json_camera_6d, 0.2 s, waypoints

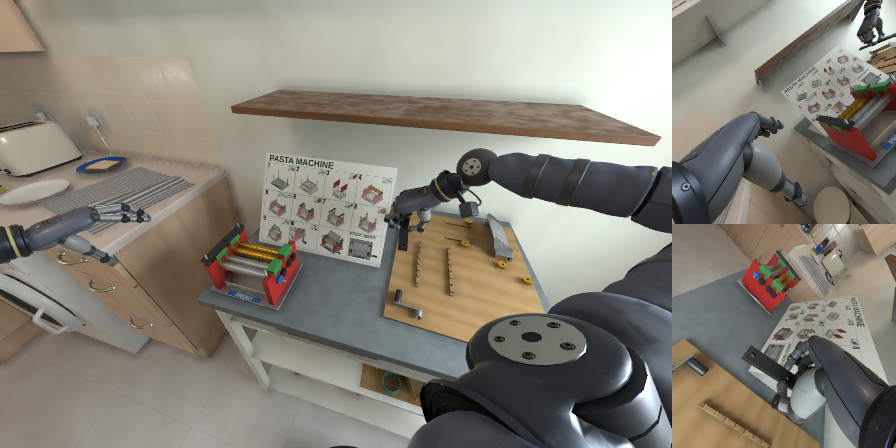R 178 17 598, 2 69 73, -97 -16 18, 9, tips 18 30 106, 18 63 108, 6 45 65, -10 42 57, -22 42 52. L -476 34 518, 35 36 87, -50 85 -15, 96, tips 15 12 123, 21 -106 124, 4 -106 125, -13 -107 122, -28 -104 102. Base. Head -33 39. Camera 545, 0 -78 -63
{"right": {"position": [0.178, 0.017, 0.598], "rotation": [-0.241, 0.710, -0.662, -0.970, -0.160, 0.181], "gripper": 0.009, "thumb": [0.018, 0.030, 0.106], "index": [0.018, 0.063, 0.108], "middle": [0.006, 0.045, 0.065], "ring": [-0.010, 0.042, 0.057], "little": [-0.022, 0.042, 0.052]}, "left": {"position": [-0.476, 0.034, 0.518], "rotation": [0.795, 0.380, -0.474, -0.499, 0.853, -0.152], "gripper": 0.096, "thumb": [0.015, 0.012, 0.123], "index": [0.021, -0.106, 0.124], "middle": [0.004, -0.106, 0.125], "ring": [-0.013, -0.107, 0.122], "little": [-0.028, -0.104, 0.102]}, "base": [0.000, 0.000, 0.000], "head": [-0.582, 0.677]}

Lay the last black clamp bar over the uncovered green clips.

{"right": {"position": [0.123, 0.024, 0.565], "rotation": [-0.190, 0.699, -0.689, -0.982, -0.124, 0.145], "gripper": 0.000, "thumb": [0.018, 0.032, 0.105], "index": [0.019, 0.060, 0.106], "middle": [0.006, 0.045, 0.065], "ring": [-0.010, 0.041, 0.058], "little": [-0.021, 0.042, 0.052]}, "left": {"position": [-0.476, 0.034, 0.518], "rotation": [0.795, 0.379, -0.474, -0.498, 0.853, -0.153], "gripper": 0.096, "thumb": [0.015, 0.012, 0.123], "index": [0.021, -0.106, 0.124], "middle": [0.004, -0.106, 0.125], "ring": [-0.013, -0.107, 0.122], "little": [-0.028, -0.104, 0.102]}, "base": [0.000, 0.000, 0.000], "head": [-0.580, 0.677]}
